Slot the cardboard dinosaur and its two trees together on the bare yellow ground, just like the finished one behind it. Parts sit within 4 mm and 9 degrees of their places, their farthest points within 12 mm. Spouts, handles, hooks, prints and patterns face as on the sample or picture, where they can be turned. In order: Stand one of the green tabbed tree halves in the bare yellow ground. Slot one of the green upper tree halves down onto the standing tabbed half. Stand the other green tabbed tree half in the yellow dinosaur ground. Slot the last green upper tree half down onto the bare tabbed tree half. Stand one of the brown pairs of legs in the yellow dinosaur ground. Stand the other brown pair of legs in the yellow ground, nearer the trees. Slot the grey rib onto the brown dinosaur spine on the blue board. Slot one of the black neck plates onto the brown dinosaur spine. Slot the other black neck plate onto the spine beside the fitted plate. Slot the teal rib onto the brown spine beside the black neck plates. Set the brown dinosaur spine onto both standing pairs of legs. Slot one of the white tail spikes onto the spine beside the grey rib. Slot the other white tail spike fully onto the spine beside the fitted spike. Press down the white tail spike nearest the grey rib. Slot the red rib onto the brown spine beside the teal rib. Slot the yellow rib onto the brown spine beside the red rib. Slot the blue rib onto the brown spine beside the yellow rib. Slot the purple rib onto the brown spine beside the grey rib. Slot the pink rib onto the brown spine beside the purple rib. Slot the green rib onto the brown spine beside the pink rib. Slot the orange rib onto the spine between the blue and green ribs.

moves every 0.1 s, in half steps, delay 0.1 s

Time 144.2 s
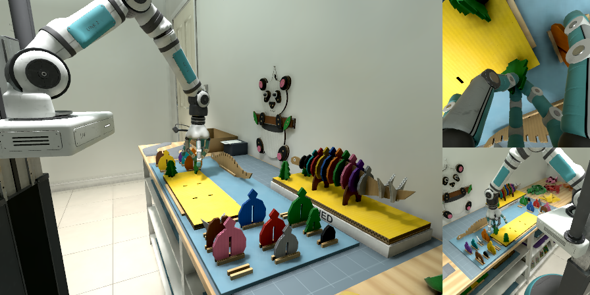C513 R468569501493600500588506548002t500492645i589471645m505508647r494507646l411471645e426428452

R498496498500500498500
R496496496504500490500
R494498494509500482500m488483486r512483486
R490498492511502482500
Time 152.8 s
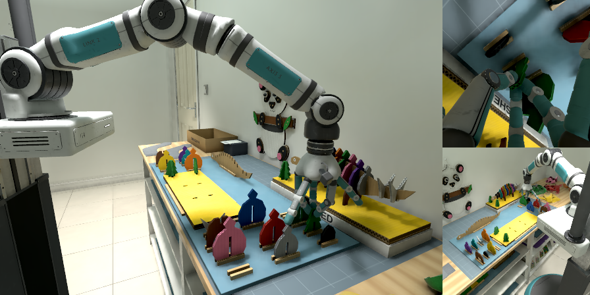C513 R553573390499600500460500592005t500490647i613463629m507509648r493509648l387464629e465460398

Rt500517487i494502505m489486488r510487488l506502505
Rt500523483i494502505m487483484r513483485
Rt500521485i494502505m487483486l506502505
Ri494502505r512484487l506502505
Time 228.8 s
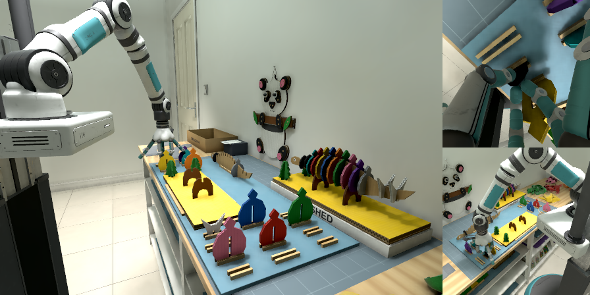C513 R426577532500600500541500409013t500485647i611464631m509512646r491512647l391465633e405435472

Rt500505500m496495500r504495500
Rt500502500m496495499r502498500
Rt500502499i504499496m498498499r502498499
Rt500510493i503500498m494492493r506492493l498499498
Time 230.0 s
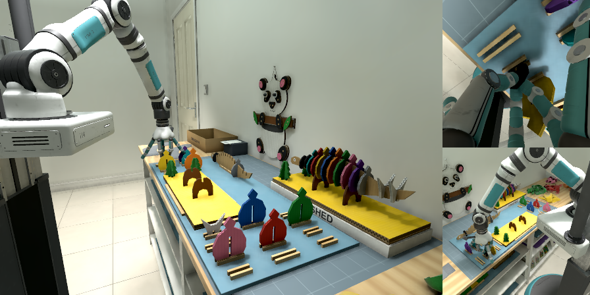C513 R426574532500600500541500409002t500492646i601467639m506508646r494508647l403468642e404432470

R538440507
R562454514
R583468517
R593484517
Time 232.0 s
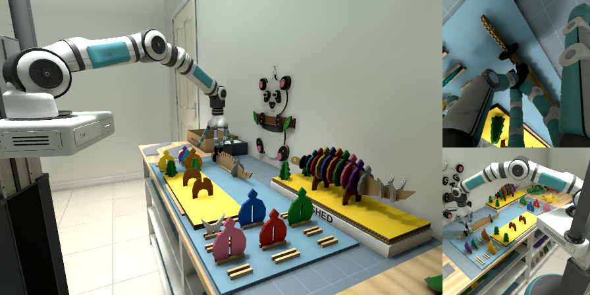C513 R491564546500600500541500409002t500492646i595469643m506508646r495507646l405469643e433460471

R496500496
R496502496502500498500
R498504496
R498504498
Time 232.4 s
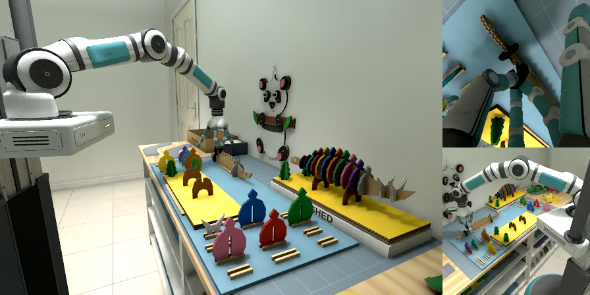C513 R491565546501600501541500409002t500492646i595469643m506508646r495507646l405469643e433460471

R498504498
R498504498
R498506496
R498506498
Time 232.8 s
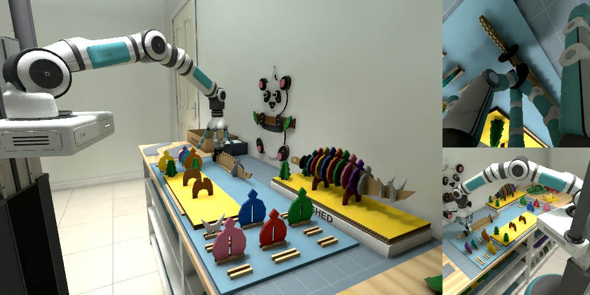C513 R491566546501600501541500409002t500492646i595469643m506508646r495507646l405469643e433461472

R498506498
R496506500
R496506500
R496506500
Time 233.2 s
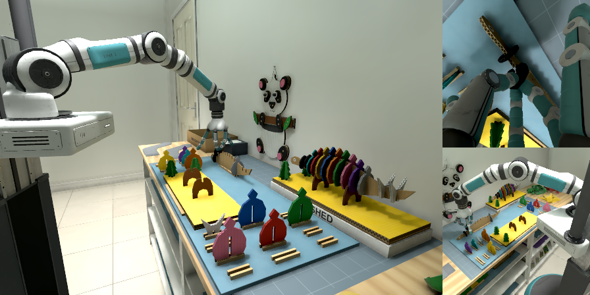C513 R490568546501600501541500409002t500492646i595469643m506508646r495507646l405469643e433462472

R498506500
R498508498
R498510498
R498510498
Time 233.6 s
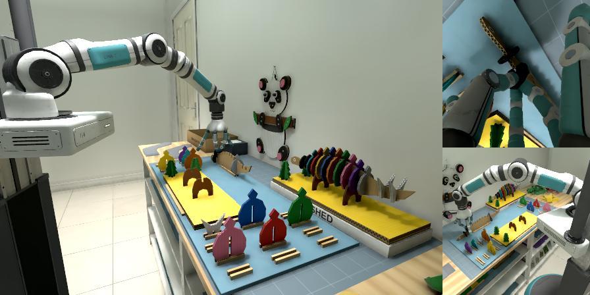C513 R490569547501600501541500409002t500492646i595469643m506508646r495507646l405469643e433463472

R498510498
R498510496
R498512496
R498512496
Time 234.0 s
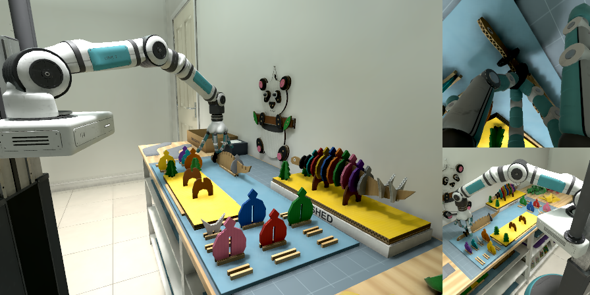C513 R490571547501600501541500409002t500492646i595469643m506508646r495507646l405469643e433464473

R500510498
R500510498498500502500
hold
R498508496500500500500
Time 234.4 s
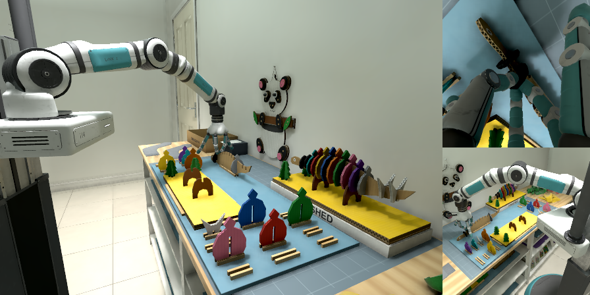C513 R490573547500600500541500409002t500492646i595469643m506507646r495507646l405469643e434467473

Rm489485488r513482485
hold
hold
hold
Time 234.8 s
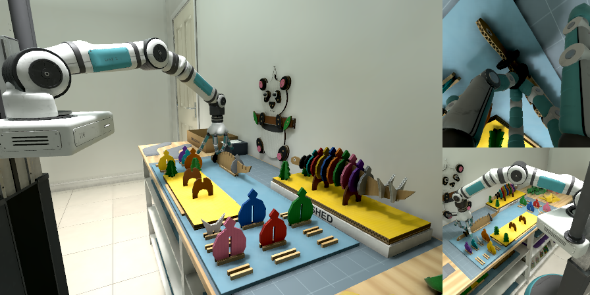C513 R490573547500600500541500409002t500491646i595469643m506507646r495507646l405469643e434467473

R498502494
R500500494t500517489i504499498m491489492r510487490l496499498
R502496494t500506497i501500499m497496498r504495497l499500499
R500494492t500499500i499500500m501500500r499500500l501500500
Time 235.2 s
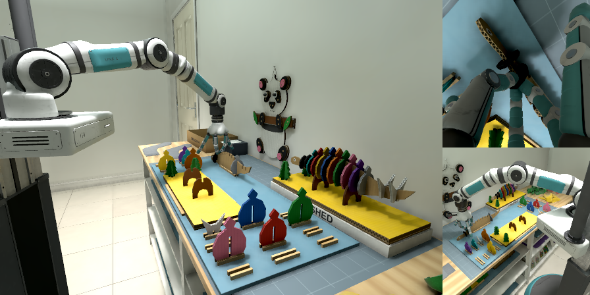C513 R491573547500600500541500409002t500491646i596468642m506507646r495507646l404469643e434467473

hold
R500496496t500500499i500500501m500501499r500501499l500500501
R500488498t500500499i502500499m500501499r500501499l498500499
R498480498t500498499i504499498m502503499r498503499l496499498
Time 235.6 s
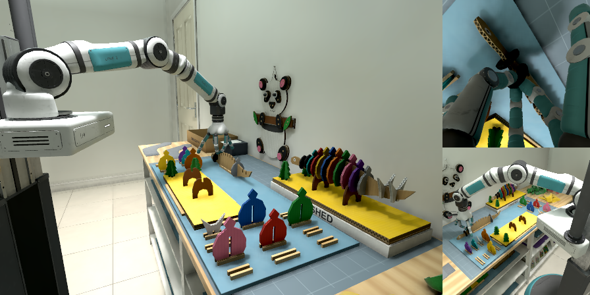C513 R491572546500600500541500409006t500489647i595469643m507509646r493509646l405469643e434466473

R498474498t500497500m501502500r498502500
R498474496t500497500
R502482490t500499500i503499498l497499498
R503490484i507498495r500501500l493497495
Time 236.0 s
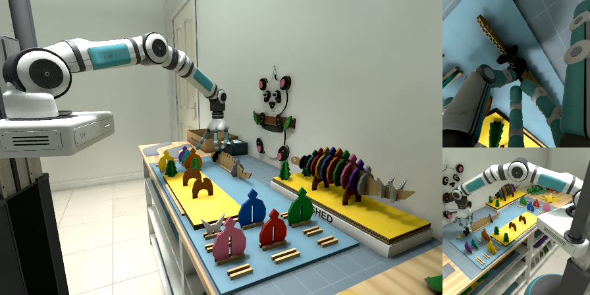C513 R491568546500600500541500409012t500486646i599468641m509511646r492511646l401468641e433463472

R505496482t500499500i509497493m500501500l491497493
R503500484i506498495r500501500l494498495
R500502492i505499496
R498504500i505498495l496499497
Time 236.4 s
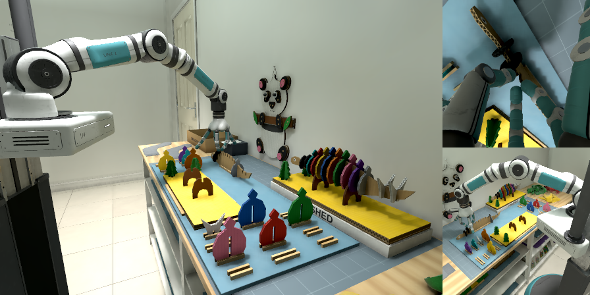C513 R492568543500600500541500409013t500485646i606465635m509512646r492512646l395466636e434460471

R496506504t500500501i506498495l495498496
R494506504
R494506502l496499496
R496508500t500498501l496499496
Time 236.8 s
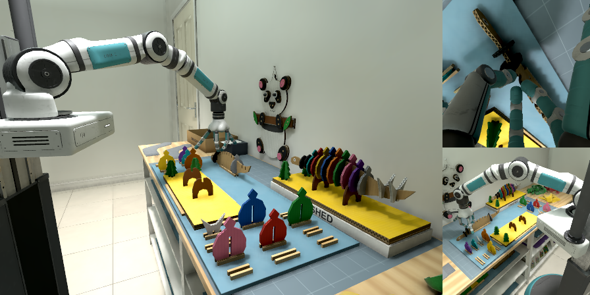C513 R492569544500600500541500409012t500487646i610464632m509512646r492512646l391465633e434462471

R498510498
R498512498t500496502
R498516498t500495503
R496518496t500493503
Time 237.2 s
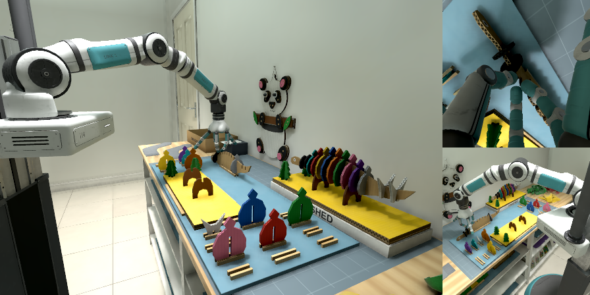C513 R492570545500600501541501409011t500489644i611464631m509512646r492512646l388464630e434463472

Rt500492504
Rt500491505
Rt500490505
Rt500491505
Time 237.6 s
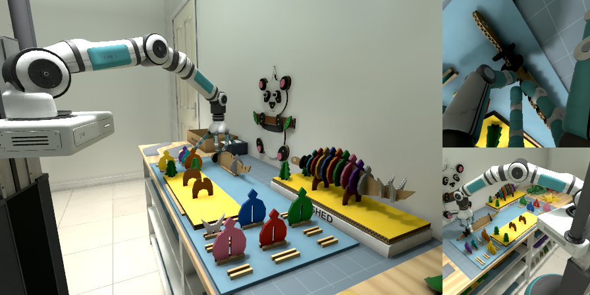C513 R492571545500600501541501409011t500488645i611464631m509512646r492512646l388464630e434464472

Rt500491505
Rt500491504
R498508496t500491504
R498500496
R494488496t500492504
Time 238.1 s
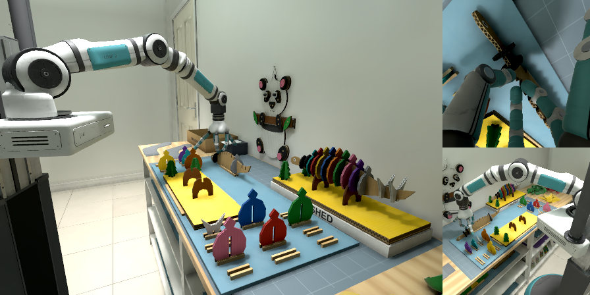C513 R492570545500600501541501409013t500485646i611464631m509512646r492512646l388464630e434464472

R490470496
R480456497t500503499
R454460495t500506497
R428472494t500506497i502499498
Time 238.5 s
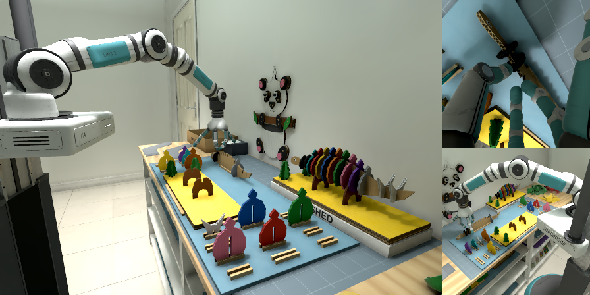C513 R490565544500600500541500409018t500479650i611464631m509512646r492512646l388464630e433458471

R410482495
R402490495t500502499
R400492495i501500499
R406494495
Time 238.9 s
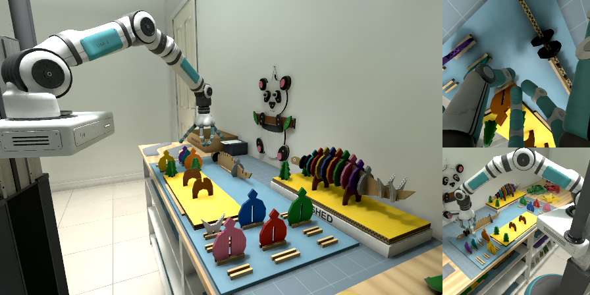C513 R471561544501600500541500409014t500484647i613463629m509512646r492512646l388464630e424445470

R420498495
R440502496
R464506497
R484510497
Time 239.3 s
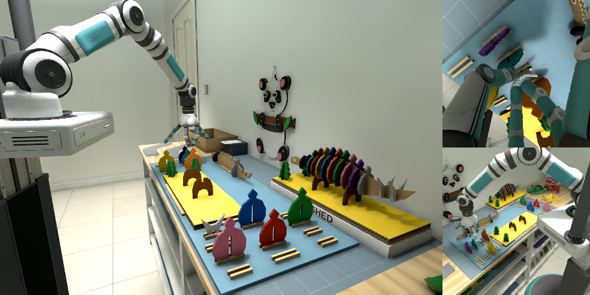C513 R454561543501600500541500409013t500485646i611464631m509512646r492512646l388464630e415438470

hold
R498500498
R498498498
hold
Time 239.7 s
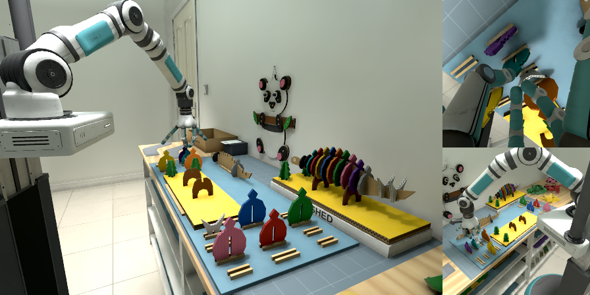C513 R452563543500600500541500409013t500485646i611464631m509512646r492512646l388464630e415438470

hold
R498504498
R500512498498502502500
R500518498
R498522498500500500500
R498520498
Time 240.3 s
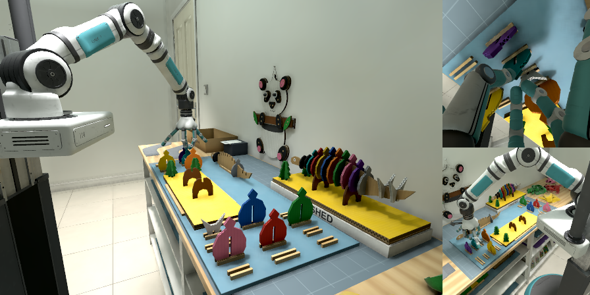C513 R452566543499600499540499408013t500485646i611464631m509512646r492512646l388464630e416440471

R498518498t500501500m499499500r500499500
R500512498t500505500m497496500r502497500
R498506498
R498502498t500505500m497496500r503497500
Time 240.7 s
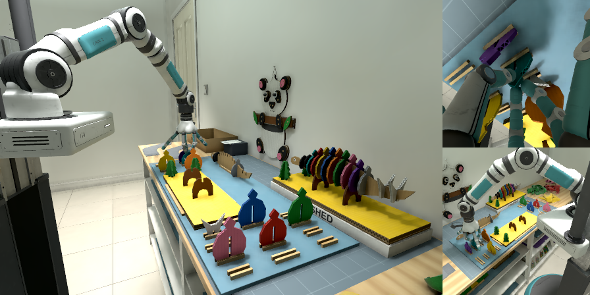C513 R452570543499600499540500408011t500486647i611464631m508511647r492511646l388464630e416443473

Rt500505500m497496500r503496500
Rt500501500m499499500r501499500
Rt500508494i500500499m495493494r505494495l502500502
Rt500517488i498501502m490486489r510488490l505501504
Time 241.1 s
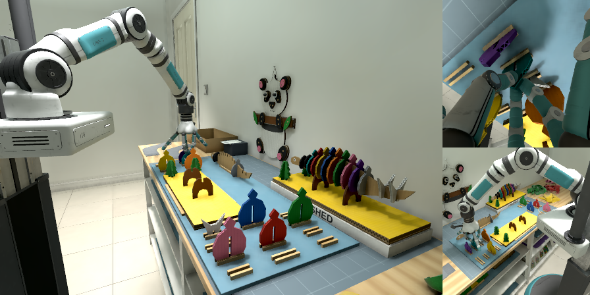C513 R452570543499600499540500408006t500490648i611464631m507509648r493509648l388464630e416443473

Rt500523483i495502504m487482485r513483486l506502505
R498494498t500521485i494502505m487483486r512484487l506502505
R498486498t500521485i494502505l506502505
R500474498i494502505l506502505
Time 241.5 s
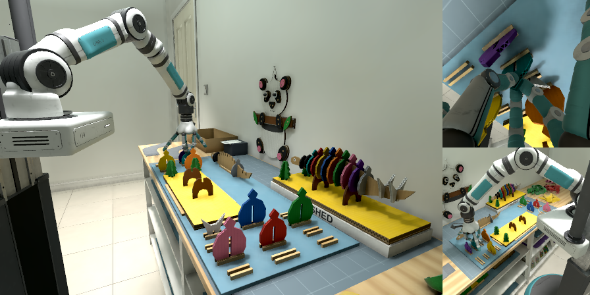C513 R452571543499600499540500408002t500492646i606466635m506508646r494508646l393465634e416443473

R512458498l506502504
R528446495l506502504
R556446492l506502504
R582450491l507502504
